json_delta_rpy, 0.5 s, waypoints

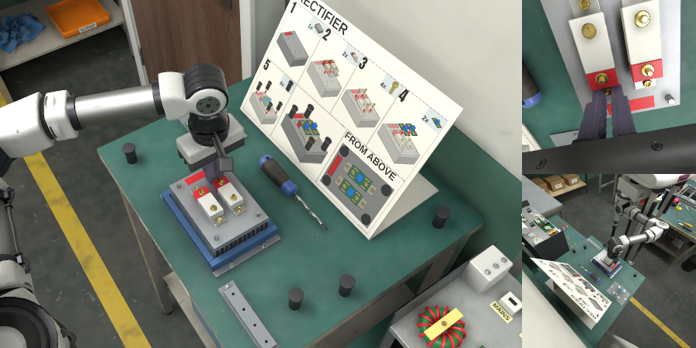R 581 320 73, -1 0 -100, -98 -21 0, 8. Base. Camera 429 -288 906, 23 55 -80, 93 -38 0

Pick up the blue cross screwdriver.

{"arm": {"position": {"x": 1.1, "y": 0.1, "z": 2.0}, "rotation": {"roll": -0.1, "pitch": 0.0, "yaw": 0.0}, "grip": 0.21}, "base": {"forward": -0.1, "left": -0.1, "turn_left": 0.0}}
